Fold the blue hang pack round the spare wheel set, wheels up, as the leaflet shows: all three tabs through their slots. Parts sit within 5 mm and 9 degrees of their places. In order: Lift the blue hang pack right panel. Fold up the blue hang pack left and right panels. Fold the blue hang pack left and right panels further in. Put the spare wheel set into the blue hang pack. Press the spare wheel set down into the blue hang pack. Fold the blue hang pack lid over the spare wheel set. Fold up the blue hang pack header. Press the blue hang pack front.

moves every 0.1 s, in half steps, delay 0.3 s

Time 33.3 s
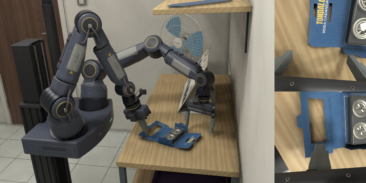C523 R497677566537593509580474445000e447550557 L559681565485598489418494556110e516598623

R486522510499500490500 L471492456485498512500
R496526502 L476506463488498507500
R501524498 L485514479
R502518497 L492518490
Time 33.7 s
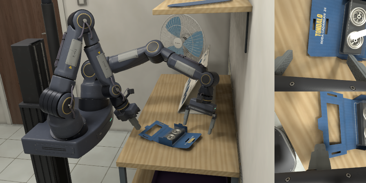C523 R491680572548588508576463446000e440555577 L555678558472594482418486556110e517602621

R501512498 L495518497
L497510501
hold
hold
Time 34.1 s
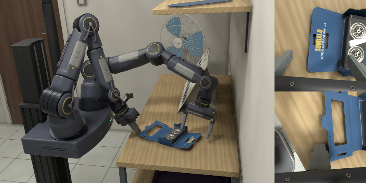C523 R491685571548587508576463447000e444559581 L552681554470593479418486556110e517604620

R506498494
R513496491498500499500
R513484491496502495500
R509468494494500491500
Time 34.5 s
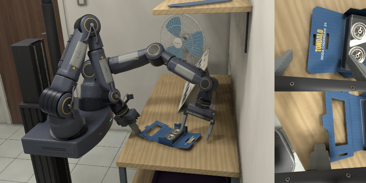C523 R491685571548587508576463447000e445559580 L552681554469593479418486556110e517604620

R514454490494500491500
R520448484497500493500
R528446478501500498500
R535452475502500504500
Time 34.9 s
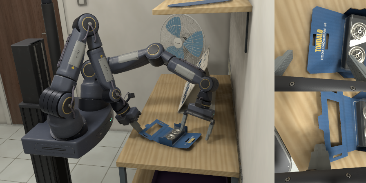C523 R494680570552586505574458448000e439556579 L552681554469593479418486556109e517604620

R541460469503502507500
R545466467506500509500
R550474466510500511500
R554482461510500514500
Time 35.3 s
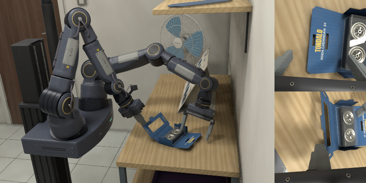C523 R501669565551586506575459448000e438548561 L552681554469593479418486556110e517604620

R555490459511500516500
R554502461513500518500e547532393
R544510469514500516500
R532516476512500515500 L500502500
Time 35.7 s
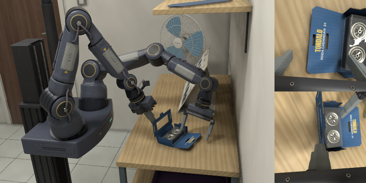C523 R514664555541590512578472445000e447548532 L552681554469593479418486556110e517604620

R524520482510500514500 L502488497
R516522489508500510500 L507474493499502497500
R513524491506500509500 L518472487498502496500
R509528494506500509500 L522482484
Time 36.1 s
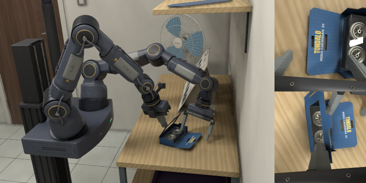C523 R522667550531593520581485443000e455555518 L552681554469593479418485556110e517604619

R506530494505500508500 L518492487
R505530496505500508500 L510498492498500499500
R503524499505500508500
R500516500506502506500
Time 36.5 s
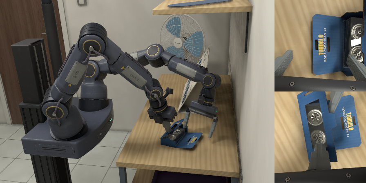C523 R525673548525594525582494443000e461561513 L556677551471593479419487557110e516606614

R497512501
R497510501
R497510501 L499500502
R497510501499500502500
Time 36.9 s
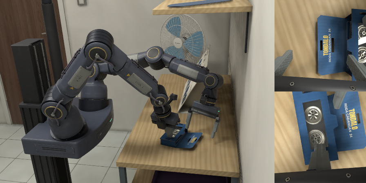C523 R526677547520594528582500442000e464565510 L557677550471593478419488557110e516607614

hold
hold
L484506521506490509500
L468512539513480520500
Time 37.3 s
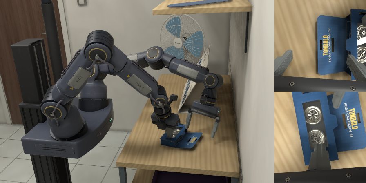C523 R526677547520594528581500442000e464565510 L557677550471593478419488557110e516607614

L458512535515484524500
L457508520515496524500
L466502512510500518500
L480494509
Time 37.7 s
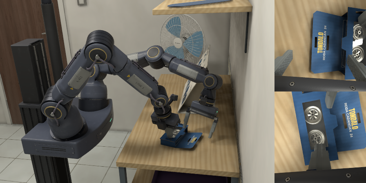C523 R526677547520594528582500442000e464565510 L553679555464591481416477548110e517607617

L486478510
L486466507
L480464509497500493500
L475468513493500488500e493446552
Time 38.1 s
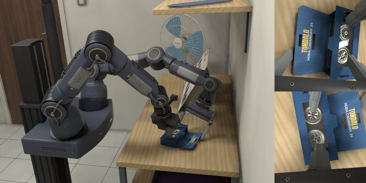C523 R526677547520594528582500442000e464565510 L547679558455588486418466546110e517606618

L468476517490502482500e488442566
L462486518487500475500
L459496519486500474500
L461504520485500476500
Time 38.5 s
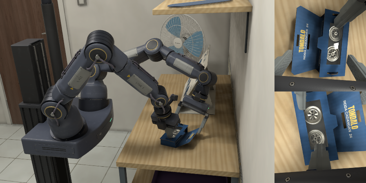C523 R526677547520594528582500442000e464565510 L543672560461591482416473547110e515594629

L478522516489500481500
L492538512493500486500
L500544507
L501538503
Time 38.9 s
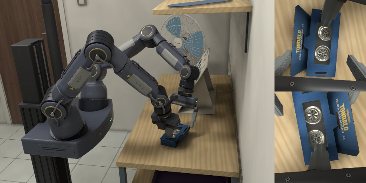C523 R526677547520594528582500442000e464565510 L535672564479594472413495549110e510583641

L500522500
hold
hold
hold
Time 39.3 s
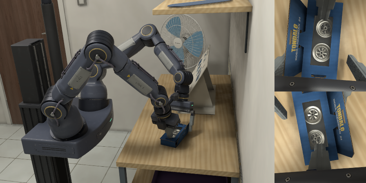C523 R526677547520594528582500442000e464565510 L536680565484594470413500549110e512586642

L498498499500500500460
L498498499500500500460
L498498499500500500460
hold
L497500501500500500470
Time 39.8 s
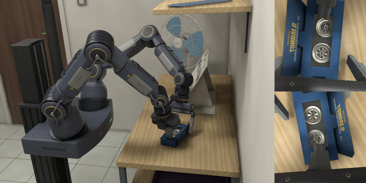C523 R526677547520594528582500442000e464565510 L536681565483594470413500549110e512586642

hold
hold
L500498500498500499500
R497508501 L500498500498500499492
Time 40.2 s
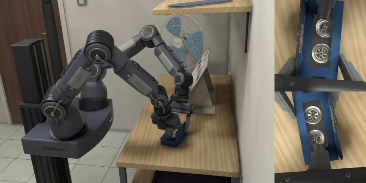C523 R526677547520594528582500442000e464565510 L535680565483594470413500549072e512586641

R497504501
R497502501
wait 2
R497490501500500500540 L500500500498500499528
R494476501499498502540
R483456501492496505540
R469440499485496509540
R456430498478494512540
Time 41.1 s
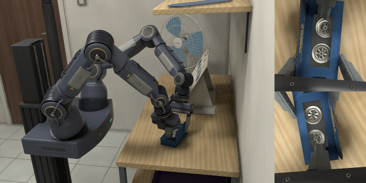C523 R525676547519594528582501442000e463564511 L536680565483594470413500549072e512586642

R449430498474492514540 L497496501501500498500
R449434498473492516540 L500486504504500498500
R452438498475492517539 L503472509507500497500
R463454498482494513500 L510446518513500491500
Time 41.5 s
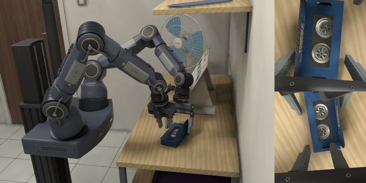C523 R517661547510598514584499446061e453554518 L536680565484594470413500549100e512586642

R478472498488496507500 L512426526519500489500
R489486498 L502414537523500486500
R496494500 L489414547525500487500
L471424553524500489500
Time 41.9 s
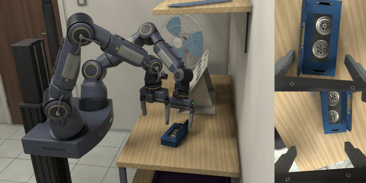C523 R510652547501600502587500450100e447550522 L537672568488596477413501549100e507578641

L461438553521500490500
L466460542515500491500
L478476526510500495500
L490490512
